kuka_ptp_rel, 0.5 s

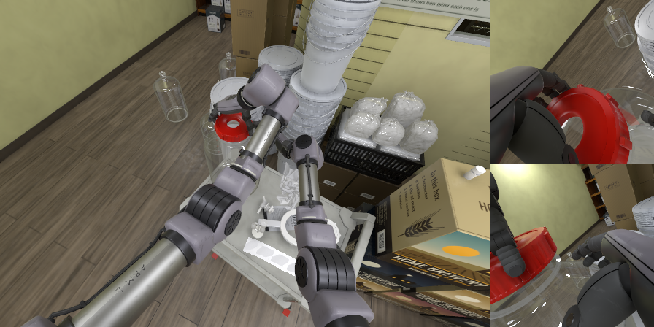R joints 53 -19 43 53 -54 -1, 693 151 1158, -18 88 -43, 96 25 13, 96, tips 22 -19 120, 27 111 121, 5 113 121, -18 120 114, -41 109 98. L joints 64 -16 43 -46 -102 70, 683 209 1229, -7 3 -100, -35 -94 -1, 96, tips 15 23 118, 27 -112 120, 5 -117 121, -16 -109 121, -40 -104 101. Torso joints 615. Base. Head 18 56. Camera 228 22 1717, 53 17 -83, 31 -95 0

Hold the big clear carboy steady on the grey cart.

R: PTP_REL {A1 -0.23, A2 -0.10, A3 0.38, A4 -0.24, A5 -0.09, A6 0.21}
R: SET_thumb({thumb_x -0.1, thumb_y -1.2, thumb_z -0.6})
R: SET_index({index_x 0.2, index_y -2.9, index_z 2.0})
R: SET_middle({middle_x 0.0, middle_y -0.6, middle_z 1.5})
R: SET_ring({ring_x -0.1, ring_y -1.0, ring_z -0.2})
R: SET_little({little_x 1.9, little_y -8.6, little_z 5.0})
L: PTP_REL {A1 -0.67, A2 0.00, A3 0.02, A4 -0.23, A5 0.67, A6 0.43}
L: SET_thumb({thumb_x -0.2, thumb_y 0.9, thumb_z 0.1})
L: SET_index({index_x 1.0, index_y -0.6, index_z 0.2})
L: SET_ring({ring_x 0.1, ring_y 3.7, ring_z 0.9})
